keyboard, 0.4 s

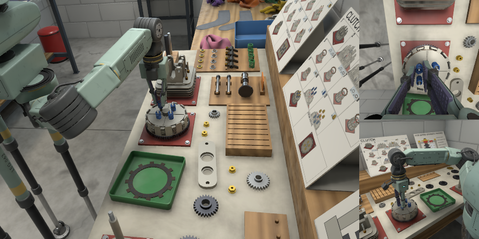R -121 575 867, 0 100 0, 99 0 -15, 16. Base. Camera 691, -6 61 79, 100 9 0

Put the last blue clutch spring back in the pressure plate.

> f11 x16
